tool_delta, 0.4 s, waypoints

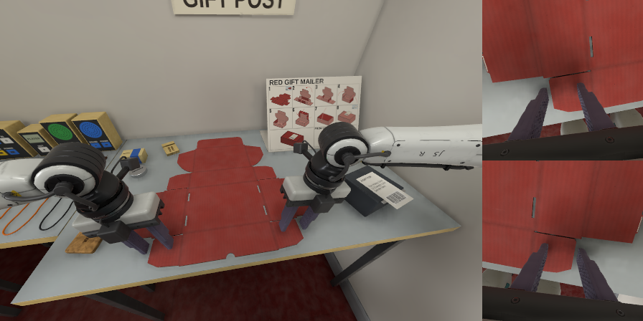R 142 411 220, -10 99 -2, 98 10 15, 50. L -207 412 167, 10 99 1, 98 -10 15, 50. Base. Head -9 40. Camera 432, 0 64 76, 100 0 0

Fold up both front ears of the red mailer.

R500501512500501500500 L500499510500500500500 B500500500
